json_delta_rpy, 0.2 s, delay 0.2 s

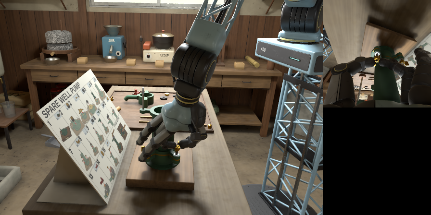R 660 331 995, 1 -33 -95, 100 -1 1, 7, tips 0 -17 158, 30 106 170, 0 14 160, -30 105 170. Base. Camera 859 985 1392, -21 -90 -37, -98 21 2

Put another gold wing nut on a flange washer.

{"arm": {"position": {"x": -0.6, "y": -2.2, "z": -2.9}, "grip": 0.00}}
